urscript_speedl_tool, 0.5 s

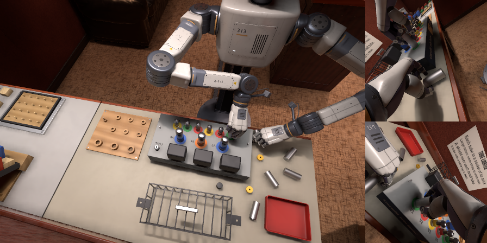R 185 755 349, -23 97 -6, 3 -5 -100, 13, tips 14 27 124, 15 64 124, 7 46 61, -10 43 56, -22 42 51. L 327 842 346, -17 99 -2, 98 17 7, 23, tips 15 -21 125, 15 -73 126, 6 -44 74, -10 -40 66, -21 -39 60. Base. Camera 854, -4 88 47, 100 4 0

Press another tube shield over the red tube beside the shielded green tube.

speedl(in_tool([-0.008, 0.001, -0.036, 0.00, 0.00, 0.00]), a=5) # right
rq_move(255) # right
set_thumb([0.000, 0.000, 0.000]) # right
set_index([0.000, 0.000, 0.000]) # right
set_middle([0.000, 0.000, 0.000]) # right
set_ring([0.000, 0.000, 0.000]) # right
set_little([0.000, 0.000, 0.000]) # right
speedl(in_tool([0.000, 0.000, 0.000, 0.00, 0.00, 0.00]), a=5) # left
rq_move(195) # left
set_thumb([0.000, 0.000, 0.000]) # left
set_index([0.000, 0.000, 0.000]) # left
set_middle([0.000, 0.000, 0.000]) # left
set_ring([0.000, 0.000, 0.000]) # left
set_little([0.000, 0.000, 0.000]) # left
set_base([0.000, 0.000, 0.000])
